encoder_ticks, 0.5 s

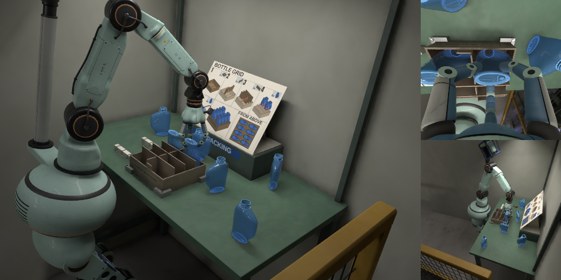R joints 19 7 120 -3 45 102, 347 -142 143, -4 -7 -100, -48 -87 8, 38, tips 0 -27 146, 23 14 146, -25 14 147. Torso joints 268. Base. Camera -571 -1144 805, 64 63 -43, 73 -68 10
2263,2132,3417,2016,2565,3208,38,0,-27,146,23,14,146,-25,14,147,268,0,0,2048

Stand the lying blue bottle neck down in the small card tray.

2263,2140,3423,2016,2548,3209,41,0,-29,146,25,15,146,-27,15,147,268,0,0,2048
